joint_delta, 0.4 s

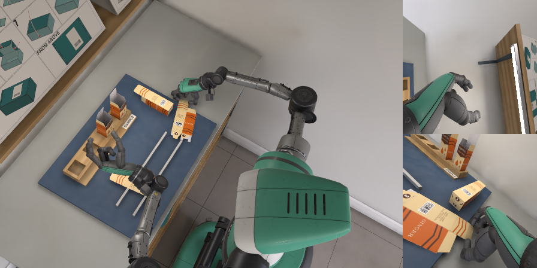R joints 55 90 -61 93 111 -39 -19, 499 -458 862, 1 16 -99, 98 22 4, 21, tips 17 21 106, 17 70 108, 6 44 70, -10 41 62, -22 40 57. L joints 129 20 -123 111 2 -82 -117, 602 -20 1199, 67 -56 49, -72 -64 27, 56, tips 15 -12 124, 24 -82 126, 6 -82 125, -10 -40 66, -21 -39 60. Torso joints 221. Base. Camera 274 420 2336, 6 -47 -88, -90 -41 16

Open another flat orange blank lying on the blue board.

R500496502475516493477498t500500499i500498499m500500501r500500500l500500500 L500500500500500500500501i500500500m500500500r500500500l500500500 B500500500
